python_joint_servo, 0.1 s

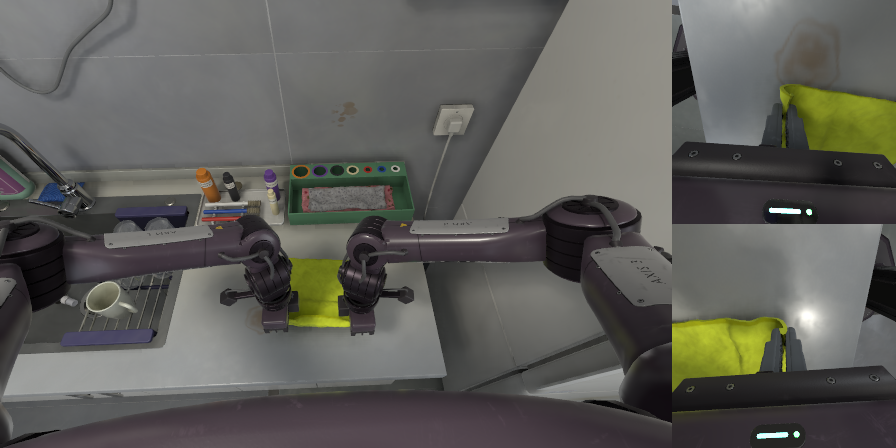R joints 61 23 -103 91 -67 -23 65, 348 -63 36, -8 0 -100, -100 -1 8, 4. L joints 61 30 -102 92 -66 -22 61, 361 107 35, -9 1 -100, 100 1 -9, 4. Torso joints 868. Base. Camera 128 -3 767, 56 -3 -83, -5 -100 0
right.servo_j([1.066, 0.407, -1.798, 1.589, -1.170, -0.393, 1.134])
right.gripper.move(0.004)
left.servo_j([1.072, 0.518, -1.786, 1.607, -1.160, -0.376, 1.062])
left.gripper.move(0.004)
torso.move(0.868)
base.move(0.000, 0.000, 0.000)

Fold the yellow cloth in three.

right.servo_j([1.072, 0.409, -1.796, 1.599, -1.175, -0.398, 1.141])
right.gripper.move(0.005)
left.servo_j([1.078, 0.519, -1.782, 1.613, -1.164, -0.380, 1.066])
left.gripper.move(0.005)
